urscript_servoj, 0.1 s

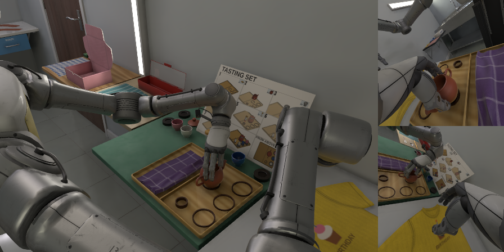R joints 47 77 -32 107 100 -66 -17, 625 -358 212, 1 1 -100, 59 81 1, 65, tips 12 11 134, 26 91 135, 7 92 135, -11 43 71. L joints 59 13 -37 72 98 -97 -72, 585 -68 63, -16 -17 -97, 66 71 -24, 70, tips 11 -6 134, 26 -92 136, 7 -93 135, -11 -46 60. Torso joints 662. Base. Camera 144 -686 698, 43 74 -52, 86 -52 -2
servoj([0.8153, 1.3471, -0.5589, 1.8741, 1.7479, -1.1580, -0.2934]) # right
rq_move(96) # right
set_thumb([0.012, 0.011, 0.134]) # right
set_index([0.026, 0.091, 0.135]) # right
set_middle([0.007, 0.092, 0.135]) # right
set_ring([-0.011, 0.043, 0.071]) # right
servoj([1.0312, 0.2326, -0.6401, 1.2580, 1.7181, -1.6989, -1.2569]) # left
rq_move(82) # left
set_thumb([0.011, -0.006, 0.134]) # left
set_index([0.026, -0.092, 0.136]) # left
set_middle([0.007, -0.093, 0.135]) # left
set_ring([-0.011, -0.046, 0.060]) # left
set_torso([0.662])
set_base([0.000, 0.000, 0.0000])

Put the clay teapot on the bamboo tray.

set_index([0.026, 0.092, 0.135]) # right
servoj([1.0399, 0.2330, -0.6409, 1.2619, 1.7188, -1.7036, -1.2427]) # left
rq_move(119) # left
set_thumb([0.012, -0.030, 0.133]) # left
set_index([0.024, -0.080, 0.135]) # left
set_middle([0.008, -0.082, 0.133]) # left
set_base([0.000, 0.000, -0.0004])
